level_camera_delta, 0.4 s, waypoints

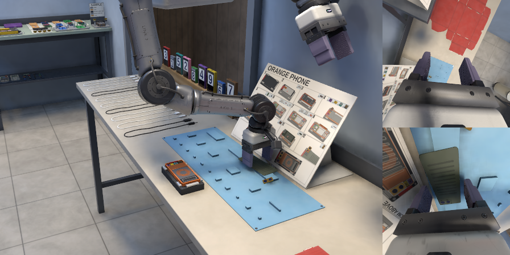R 211 616 1143, 0 100 0, -85 0 -53, 70. L 304 205 844, 37 83 -42, -76 1 -65, 63. Base. Camera 645, 0 41 91, 100 0 0

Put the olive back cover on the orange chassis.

R501510498500500500500 L500500500500500501500 B500500500
